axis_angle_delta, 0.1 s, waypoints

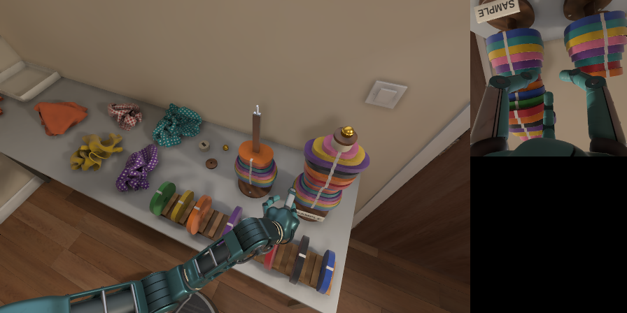R 570 -384 1017, 89 -6 -45, 35 73 58, 43, tips 0 -29 153, 26 15 152, -26 15 152. Base. Camera 246 -358 1692, 53 22 -82, 30 -95 -6

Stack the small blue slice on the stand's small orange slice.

position: -4.5 -3.8 -2.1; rotation: -0.52 0.74 0.43 13.8; gripper: 4.3; thumb: 0.0 0.0 0.0; index: 0.0 0.0 0.0; middle: 0.0 0.0 0.1
base: 0.0 0.0 0.0
